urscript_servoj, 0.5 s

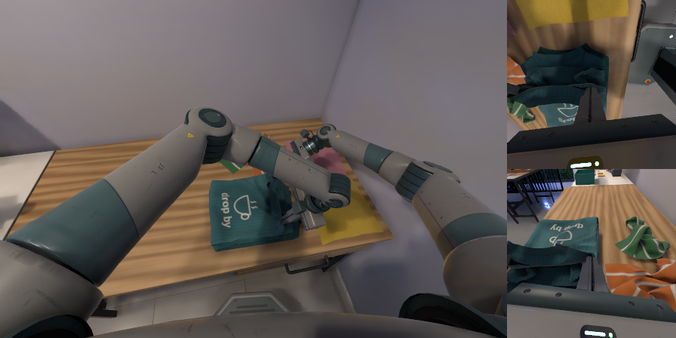R joints 54 33 -72 64 -58 66 -81, 640 -112 911, -16 80 -58, 98 8 -16, 3. L joints 78 -18 -115 88 78 -91 32, 417 -134 914, 12 35 -93, -97 -17 -19, 3. Torso joints 864. Base. Head -3 52. Camera 132 -7 1582, 61 -3 -79, -5 -100 0
servoj([0.9450, 0.5758, -1.2526, 1.1088, -1.0183, 1.1588, -1.4196]) # right
rq_move(250) # right
servoj([1.3621, -0.3056, -2.0013, 1.5390, 1.3687, -1.5819, 0.5658]) # left
rq_move(250) # left
set_torso([0.864])
set_base([0.000, 0.000, 0.0000])
set_head([-0.0499, 0.9061])

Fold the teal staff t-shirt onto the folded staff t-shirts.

servoj([0.9047, 0.5401, -1.2018, 0.9774, -0.9448, 1.2312, -1.5515]) # right
rq_move(253) # right
servoj([1.3072, -0.3941, -2.0272, 1.3678, 1.3946, -1.6746, 0.4797]) # left
rq_move(253) # left
set_torso([0.865])
set_base([0.000, 0.000, -0.0005])
